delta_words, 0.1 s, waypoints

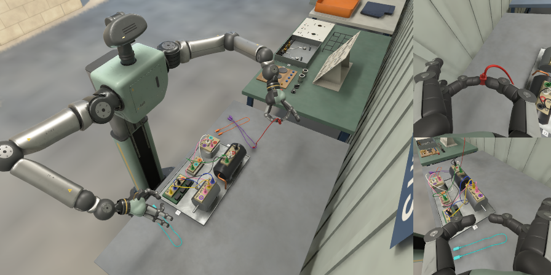R -221 995 526, 78 49 39, 45 -2 -89, 21, tips 0 -20 129, 23 102 129, 0 18 130, -23 101 130. L 302 862 841, 14 59 -80, -95 32 7, 6, tips 0 14 129, 23 -78 145, 0 -10 131, -23 -77 146. Base. Camera 1247, -3 75 66, 100 4 0

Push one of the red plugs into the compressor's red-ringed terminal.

R right 1 tipaway 1 cw 1 open 1t500500500i500500499m500500500r500502498 L left 61 down 39 away 3 tipaway 9 cw 7 tipleft 10 close 6t500493496i500501500m500513493r500500500 B500501500
